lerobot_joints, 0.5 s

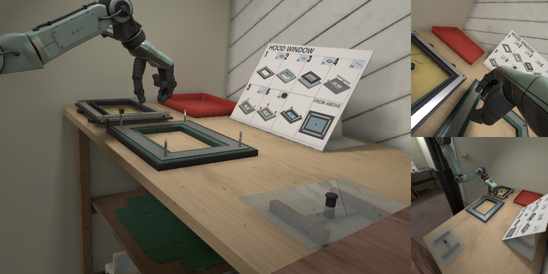R joints -14 9 107 -2 -79 4, 608 146 102, 0 1 -100, 98 17 0, 45, tips 20 24 149, 30 90 150, 8 87 150, -13 48 80. Torso joints 716. Base. Camera 216 -880 283, 47 84 -26, 88 -48 5
{"j1.pos": -14.3, "j2.pos": 8.8, "j3.pos": 107.4, "j4.pos": -2.3, "j5.pos": -79.0, "j6.pos": 3.9, "grip.pos": 39, "thumb_x.pos": 19.7, "thumb_y.pos": 24.2, "thumb_z.pos": 148.9, "index_x.pos": 30.2, "index_y.pos": 89.8, "index_z.pos": 150.0, "middle_x.pos": 8.2, "middle_y.pos": 87.2, "middle_z.pos": 149.7, "ring_x.pos": -13.4, "ring_y.pos": 48.1, "ring_z.pos": 79.9, "t1.pos": 716.4, "forward.pos": 0.0, "left.pos": 0.0, "turn_left.pos": 0.0}

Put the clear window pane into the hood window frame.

{"j1.pos": 0.7, "j2.pos": 8.6, "j3.pos": 107.6, "j4.pos": 2.5, "j5.pos": -79.4, "j6.pos": -4.1, "grip.pos": 34, "thumb_x.pos": 19.7, "thumb_y.pos": 26.7, "thumb_z.pos": 148.9, "index_x.pos": 30.7, "index_y.pos": 85.6, "index_z.pos": 149.9, "middle_x.pos": 8.2, "middle_y.pos": 84.2, "middle_z.pos": 149.8, "ring_x.pos": -13.4, "ring_y.pos": 49.1, "ring_z.pos": 79.9, "t1.pos": 716.4, "forward.pos": 0.0, "left.pos": 0.0, "turn_left.pos": 0.0}
